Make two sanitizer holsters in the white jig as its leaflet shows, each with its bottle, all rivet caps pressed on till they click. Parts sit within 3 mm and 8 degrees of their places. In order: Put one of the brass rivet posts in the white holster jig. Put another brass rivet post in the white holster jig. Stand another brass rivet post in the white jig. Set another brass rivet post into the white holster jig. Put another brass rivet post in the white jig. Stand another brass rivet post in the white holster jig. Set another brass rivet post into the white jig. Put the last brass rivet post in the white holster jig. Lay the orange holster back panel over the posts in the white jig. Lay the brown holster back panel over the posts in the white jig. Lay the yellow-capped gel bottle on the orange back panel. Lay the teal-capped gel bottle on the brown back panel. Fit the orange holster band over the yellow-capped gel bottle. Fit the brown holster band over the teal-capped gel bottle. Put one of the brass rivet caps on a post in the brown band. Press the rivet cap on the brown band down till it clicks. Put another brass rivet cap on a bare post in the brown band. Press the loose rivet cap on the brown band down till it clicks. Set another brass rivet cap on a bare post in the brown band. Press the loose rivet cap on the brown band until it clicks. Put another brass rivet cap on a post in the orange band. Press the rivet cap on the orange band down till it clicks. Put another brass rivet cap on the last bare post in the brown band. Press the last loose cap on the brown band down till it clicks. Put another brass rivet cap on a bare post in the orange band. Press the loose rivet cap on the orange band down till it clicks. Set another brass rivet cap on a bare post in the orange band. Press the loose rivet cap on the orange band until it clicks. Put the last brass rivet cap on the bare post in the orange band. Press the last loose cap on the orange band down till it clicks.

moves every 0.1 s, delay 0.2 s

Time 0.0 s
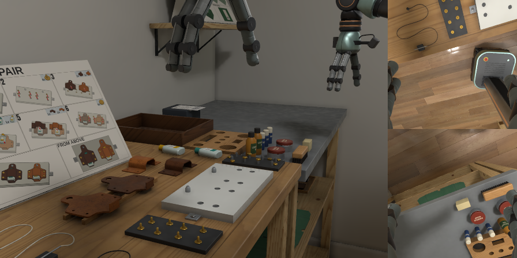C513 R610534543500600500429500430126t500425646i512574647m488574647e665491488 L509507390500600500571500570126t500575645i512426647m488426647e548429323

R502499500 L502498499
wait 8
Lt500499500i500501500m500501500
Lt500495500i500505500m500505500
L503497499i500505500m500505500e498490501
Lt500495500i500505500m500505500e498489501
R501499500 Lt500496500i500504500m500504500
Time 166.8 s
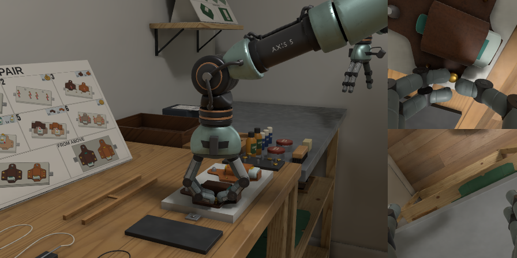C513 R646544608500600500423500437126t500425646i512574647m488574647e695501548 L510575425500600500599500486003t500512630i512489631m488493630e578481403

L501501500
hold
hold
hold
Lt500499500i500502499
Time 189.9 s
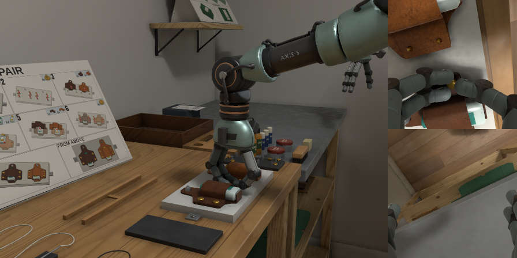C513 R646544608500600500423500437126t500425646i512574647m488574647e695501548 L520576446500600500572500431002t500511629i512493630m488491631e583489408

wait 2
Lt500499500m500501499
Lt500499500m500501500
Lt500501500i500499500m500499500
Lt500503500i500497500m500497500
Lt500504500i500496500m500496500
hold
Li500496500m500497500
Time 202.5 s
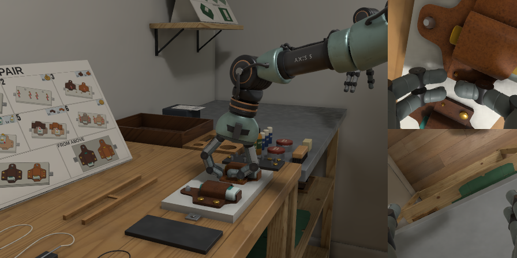C513 R647544608500600500423500437126t500425646i512574647m488574647e695501548 L517576459478597503596522486008t500511625i512486631m488486631e588494411

Lt500508508
L500513497t500508508
L501502497t500509508
L502492498t500509507
L503482498
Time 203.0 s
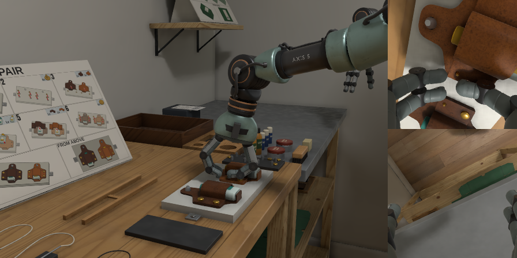C513 R647544608500600500423500437126t500425646i512574647m488574647e695501548 L516575459479598503597522486009t500513627i512486631m488486631e587494411

L504478502t500502501
L505483508500501501500t500496497
L506490520500504499500t500495496
L505496534500507497500t500496497
L505499544499510495500
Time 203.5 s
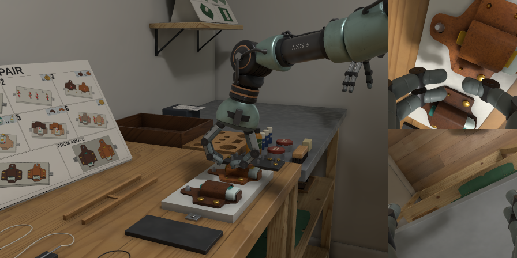C513 R646544608500600500423500437126t500425646i512574647m488574647e695501548 L517568460477597503596523486016t500520633i512486631m488486631e587491406

L507499548498513494500t500499499
L508498551498515493500
L508498550497516493500
L509498551497516493500
L509499550497515494500
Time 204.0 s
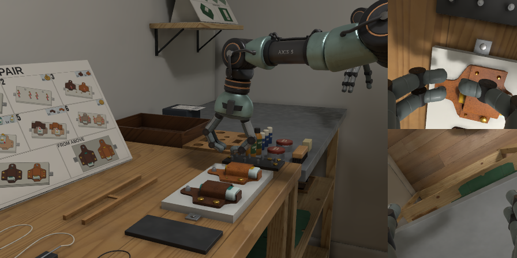C513 R645544608500600500423500437126t500425646i512574647m488574647e695501548 L520568483487599505593514467012t500515630i512486631m488486631e587499428

L507501546497512495500
L506505539497509496500
L505511527498506498500
L503516513
L502513502500501500500
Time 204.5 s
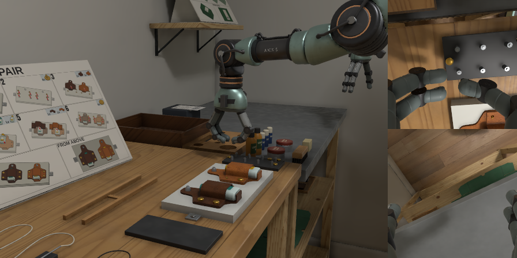C513 R646544608500600500423500437126t500425646i512574647m488574647e695501548 L523570510500600500582500443012t500515629i512486631m488486631e584496458

L501505498
hold
hold
hold
L502503501
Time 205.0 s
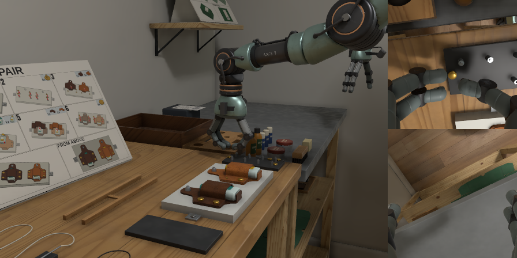C513 R646544608500600500423500437126t500425646i512574647m488574647e695501547 L524574512500600500581500442012t500515629i512486631m488486631e584494464

L503507501
L502507501
L501506500
L501505500
L502505499
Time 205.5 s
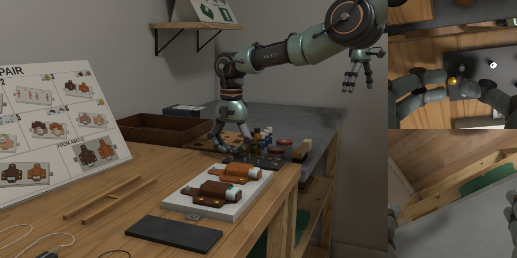C513 R646544608500600500423500437126t500425646i512574647m488574647e695501548 L524577513500600500581500442012t500515629i512486631m488486631e583493465

L502504499
L501503499
L501501499
hold
hold
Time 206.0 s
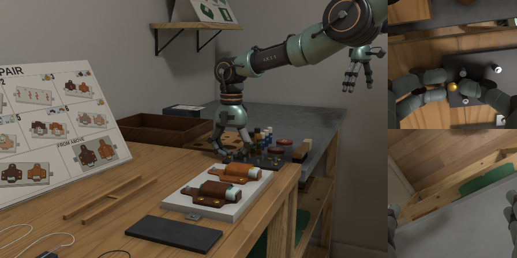C513 R646544608500600500423500437126t500425646i512574647m488574647e695501548 L524580513500600500581500442012t500515629i512486631m488486631e583492467

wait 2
Lt500495500i500505500m500505500
hold
Li500505500m500505500
Lt500499500i500505500m500502500
Lt500501500i500505500m500500499
Lt500499499i500500499m500502499
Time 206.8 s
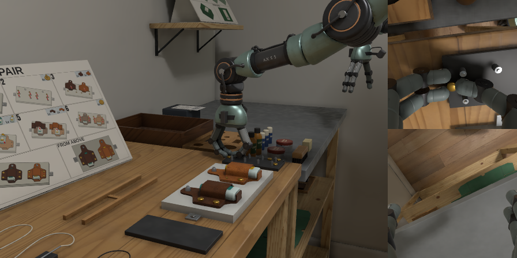C513 R646544608500600500423500437126t500425646i512574647m488574647e695501548 L524580513500600500581500442005t500512630i512491631m488489631e583492467

Li500499499
Lt500498499i500499499m500503499
L501498500
L501497500
L501491499
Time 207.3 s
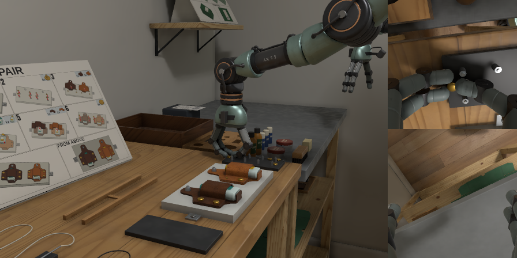C513 R646544608500600500423500437126t500425646i512574647m488574647e695501548 L524580513500600500581500442004t500512629i512493630m488489631e583492467

L501481499
L500474494
L499473486
L496479474500498500500
L493487461500497500500
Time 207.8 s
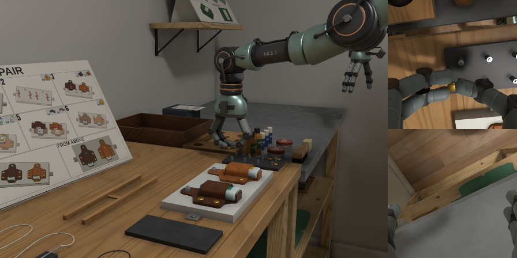C513 R646544608500600500423500437126t500425646i512574647m488574647e695501548 L524572511500600500581500442003t500512630i512493630m488490631e584495463

L490494451500496500500
L489498446500496500500
L489499444500495500500
L490499445500495499500
L489499445500495499500
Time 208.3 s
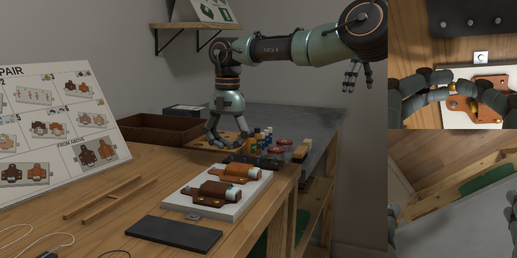C513 R646544608500600500423500437126t500425646i512574647m488574647e695501548 L520568491500600500584500446003t500512630i512493630m488490631e583497443

L489499446500495500500
L490500447500495500500
L491501452500496500500
L493504463
L497508478500499501500
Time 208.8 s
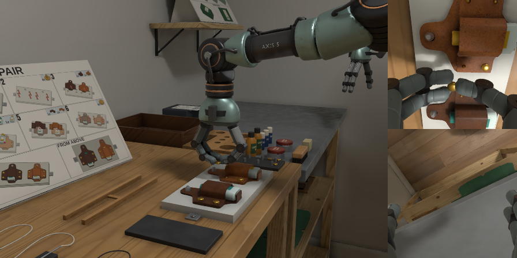C513 R646544608500600500423500437126t500425646i512574647m488574647e695501548 L513568462500600500589500454003t500512630i512493630m488490631e579491420

L500509490
L501504497
L501499500500500500500
L501498500
hold
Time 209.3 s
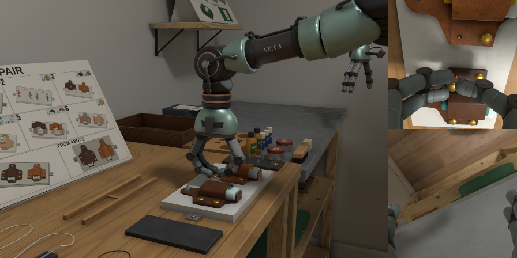C513 R646544608500600500423500437126t500425646i512574647m488574647e695501548 L511572451500600500590500456003t500512630i512493630m488490631e578488415

L503501499
L506505500
L507508500
L504506500
L502504500
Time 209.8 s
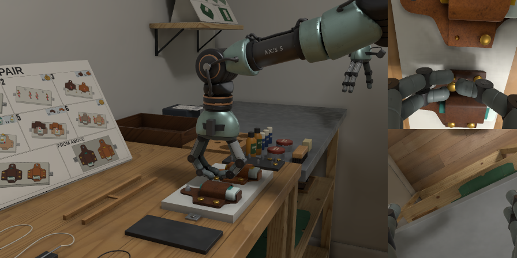C513 R646544608500600500423500437126t500425646i512574647m488574647e695501548 L512573451500600500590500456003t500512630i512493630m488490631e579489415

L501503500
L501503500
L501501500
L501500500
hold
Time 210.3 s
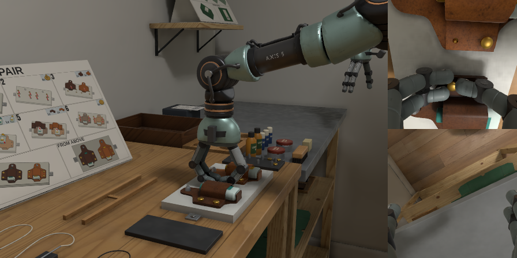C513 R646544608500600500423500437126t500425646i512574647m488574647e695501548 L513576451500600500590500456003t500512630i512493630m488490631e580490417

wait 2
Lt500499500m500501500
Lt500501500m500499500
Lt500502500i500498500m500498500
Lt500504500i500496500m500496500
Lt500503500i500494500
Li500495501
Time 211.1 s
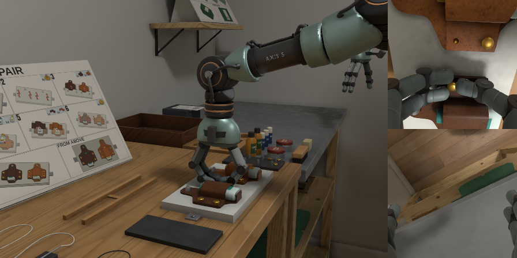C513 R646544608500600500423500437126t500425646i512574647m488574647e695501548 L512576451500600500590500456005t500512630i512493630m488489631e580490417

hold
hold
L502495500m500500499
L501490500
L495489501502500505500
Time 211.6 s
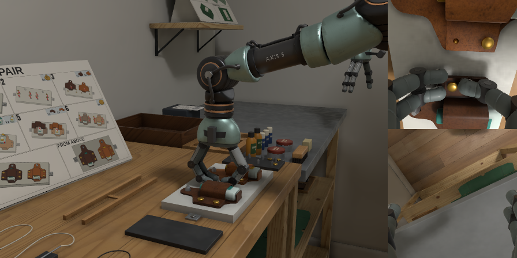C513 R646544608500600500423500437126t500425646i512574647m488574647e695501548 L513576451500600500590500456012t500515629i512487630m488486631e580490417

L488492503505500511500
L485495505507500514500
L484496505507500514500
L489500503505500510500
L496505502
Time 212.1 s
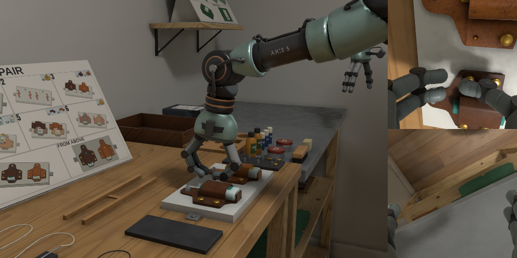C513 R646544608500600500423500437126t500425646i512574647m488574647e695501548 L507573452485599507589517457012t500516629i512487630m488486630e581488411

L501510501501500501500
L501513500
L500517498t500500501
L500520499
L499520499t500503504
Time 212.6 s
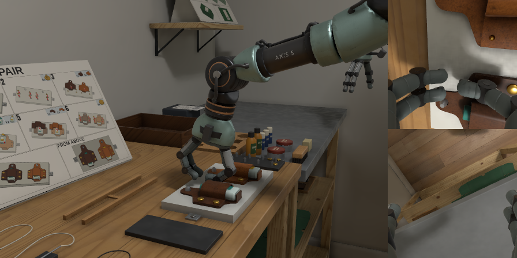C513 R646544608500600500423500437126t500425646i512574647m488574647e695501548 L504575453479597510587524458010t500514627i512487630m488486630e581489411

L499520499t500504505
Lt500505506
Lt500505507
Lt500506507
L499516499t500506507
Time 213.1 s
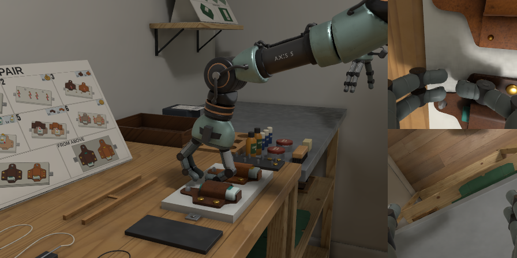C513 R647544608500600500423500437126t500425646i512574647m488574647e695501548 L504575453480598509588522457009t500512626i512487630m488486630e581490414

L500506499t500507507
L501495499t500507507
L502485499
L505478500
L511480506501502501500t500498497
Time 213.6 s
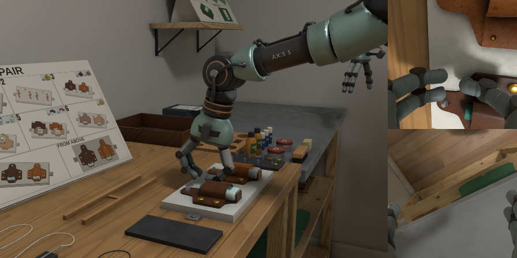C513 R645544608500600500423500437126t500425646i512574647m488574647e695501548 L504574453480598510588522457014t500518633i512487630m488486630e581489412

L518488514500505500500t500496496
L526495525499510499500t500496496
L533499533498514497500
L538500537497518496500
L539498538496522496500
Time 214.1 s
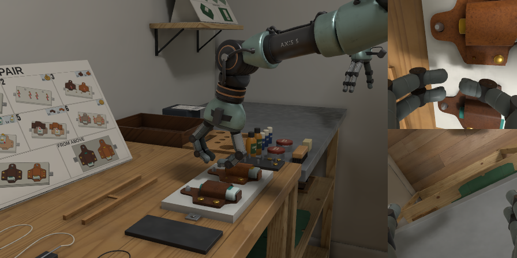C513 R646544608500600500423500437126t500425646i512574647m488574647e695501548 L513568461482598512583522448012t500516630i512487630m488486630e583488406

L540498539496524496500
L541498540495525495500
L540499539495524496500
L540499540495524497500
L540499539494523497500
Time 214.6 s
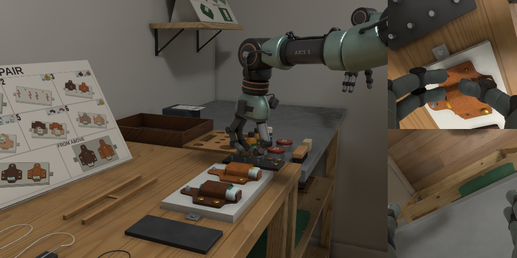C513 R646544608500600500423500437126t500425646i512574647m488574647e695501548 L531568480493599509559512420012t500515630i512487630m488486630e591498418

L538500538495520498500
L536504535496516498500
L529509527497512499500
L517514515498507500500
L507516505
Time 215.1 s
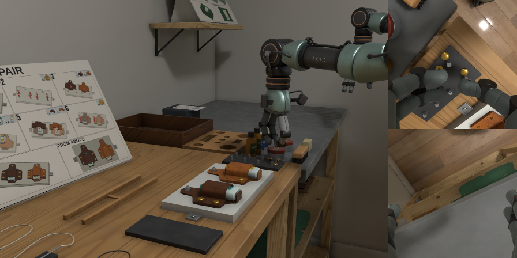C513 R646544608500600500423500437126t500425646i512574647m488574647e695501548 L552569501500600502524502403012t500515630i512487630m488486630e604508439

L501510500500501500500
hold
hold
hold
L503503499500501500500
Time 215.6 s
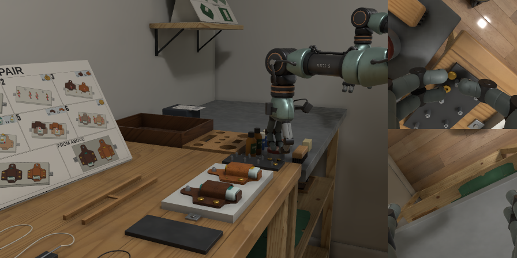C513 R646544608500600500423500437126t500425646i512574647m488574647e695501548 L556574505500600500517500401012t500515630i512487630m488486630e608509445

L503507500500503500500
L503508500
L501506500
L501506499
L501505499
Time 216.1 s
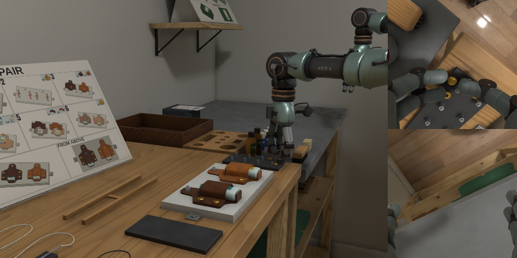C513 R646544608500600500423500437126t500425646i512574647m488574647e695501548 L557577505500600500515500401012t500515630i512487630m488486630e609510446

L501504500
L501503500
L501502499
L500500499
hold
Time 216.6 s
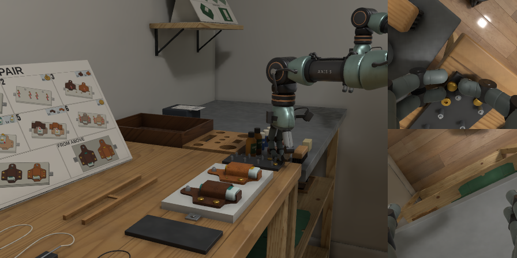C513 R646544608500600500423500437126t500425646i512574647m488574647e695501548 L557580505500600500515500401012t500515630i512487630m488486630e609510446

hold
Lt500496500i500504500m500504500
Li500505500
Lt500496500i500505500m500505500
Lt500496500i500505500m500505500
Lt500501500i500505500m500500501
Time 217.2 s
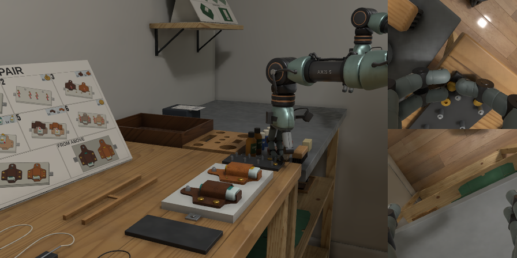C513 R646544608500600500423500437126t500425646i512574647m488574647e695501548 L556580505500600500515500401005t500512630i512490630m488489630e609509446

Lt500499499i500500499m500501499
Lt500499498i500499499m500502498
L501498500t500497499i500500499m500503499
L501495500i500501500
L501486499m500503499
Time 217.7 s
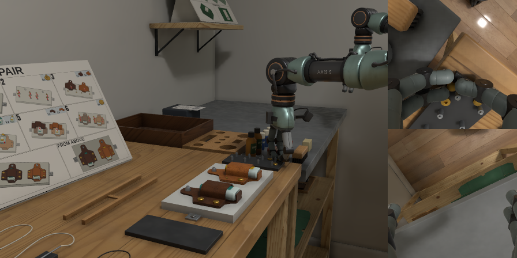C513 R646544608500600500423500437126t500425646i512574647m488574647e695501548 L556580505500600500515500401003t500512629i512493630m488489631e609509446

L500478498
L497475495500498500500m500504498
L493478489500494500500
L485483480500487500500
L477490473500481500500
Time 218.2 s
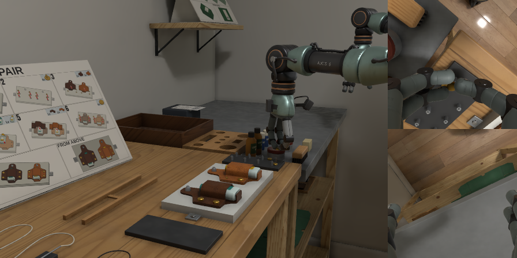C513 R646544608500600500423500437126t500425646i512574647m488574647e695501548 L556571504500600500517500401002t500511630i512494630m488489632e608509444

L470495465500474500500
L466499459500469500500
L467501460501471500500
L472502465501476500500
L481506476500484500500
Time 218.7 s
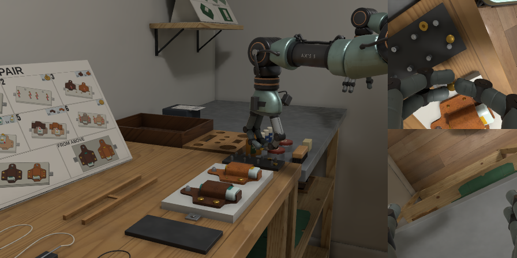C513 R646544608500600500423500437126t500425646i512574647m488574647e695501548 L543568489500600500553500415002t500511630i512494630m488489632e597505430

L491510488500492500500
L498507496
hold
hold
hold
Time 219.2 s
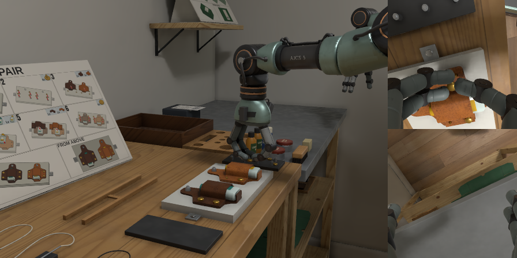C513 R646544608500600500423500437126t500425646i512574647m488574647e695501548 L534571478500600500572500431002t500511630i512494630m488489632e591500423

L504504498
L506508498
L505508499
L502506499
L501504499
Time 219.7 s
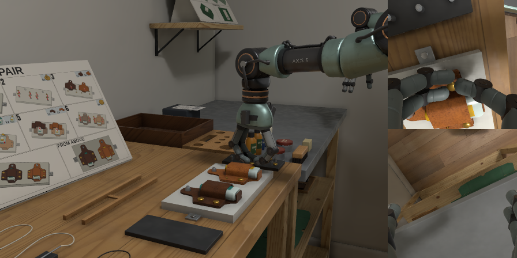C513 R646544608500600500423500437126t500425646i512574647m488574647e695501548 L535574478500600500572500431002t500511630i512494630m488489632e592501423

L501503499
L501502500
L501501500
hold
hold
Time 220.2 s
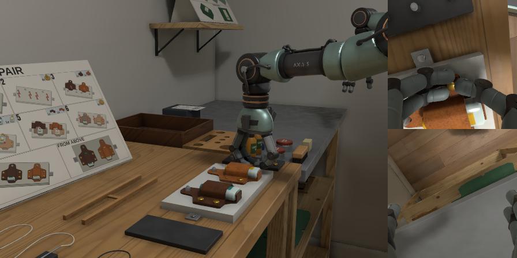C513 R646544608500600500423500437126t500425646i512574647m488574647e695501548 L535576477500600500572500431002t500511630i512494630m488489631e592501424

Lt500498499m500503499
Lt500499499m500501499
Lt500501500i500499500m500499500
Lt500502500i500498500m500498500
Lt500504500i500496500m500496500
Lt500504500i500496500m500496500
Li500494501m500498500
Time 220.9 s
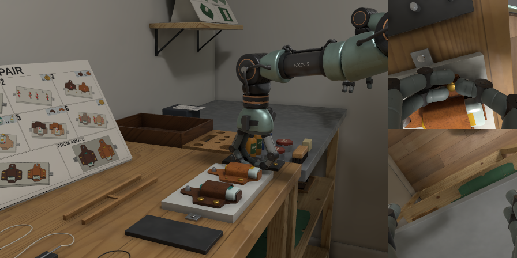C513 R646544608500600500423500437126t500425646i512574647m488574647e695501548 L535576477500600500572500431004t500512630i512493630m488488631e592501424

Lt500501500
hold
L501495499m500501499
L500490500500500501500
L495490504504500505500
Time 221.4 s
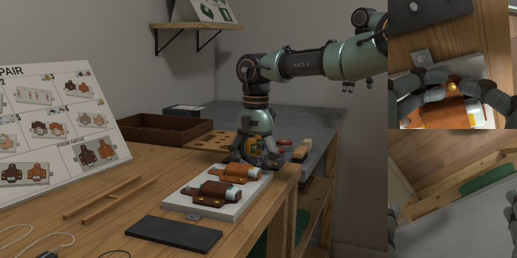C513 R646544608500600500423500437126t500425646i512574647m488574647e695501548 L535576478500600500572500431012t500515630i512487630m488485631e592501424

L489493507508500509500
L486495509511500511500
L486497510511500511500
L492501507508500508500
L498506502
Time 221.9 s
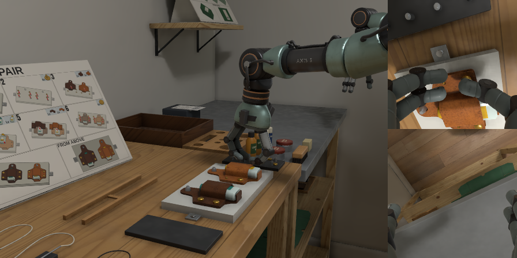C513 R646544608500600500423500437126t500425646i512574647m488574647e695501548 L530573480489599510571515432012t500516630i512487631m488486631e593500420

L500510500
L499512501
L499517500
L499521500t500500501
L498521500
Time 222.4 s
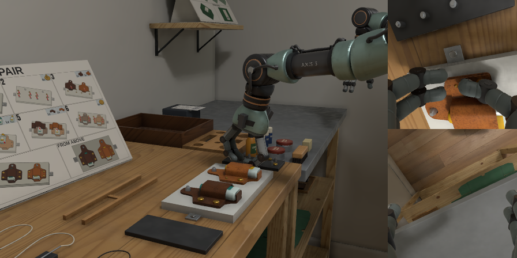C513 R646544608500600500423500437126t500425646i512574647m488574647e695501548 L528575482482597517570524433012t500515628i512487631m488486631e594501419

Lt500502504
Lt500503506
Lt500503507
Lt500504507
L498516501t500504508
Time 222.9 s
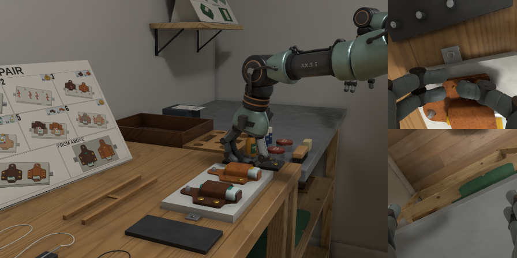C513 R647544608500600500423500437126t500425646i512574647m488574647e695501548 L528576482484598515570522432010t500513625i512487631m488486631e593501422

L499506500
L500495500t500504507
L500486500
L503479501502501501500t500502502
L511481502500504500500t500498497
